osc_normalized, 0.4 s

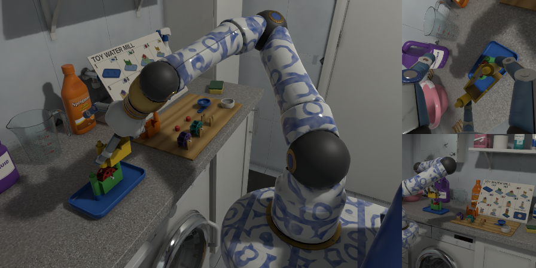R 537 55 180, 70 -4 -71, -71 5 -70, 120, tips 0 -76 147, 54 29 147, -59 31 147. Base. Camera 74 485 559, 37 -76 -54, -91 -42 -2

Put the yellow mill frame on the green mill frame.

[-0.004, 0.037, 0.004, 0.000, 0.000, 0.000, -0.47, 0.000, 0.000, 0.000, 0.000, 0.000, 0.000, 0.000, 0.000, 0.000, 0.000, 0.000, 0.000]
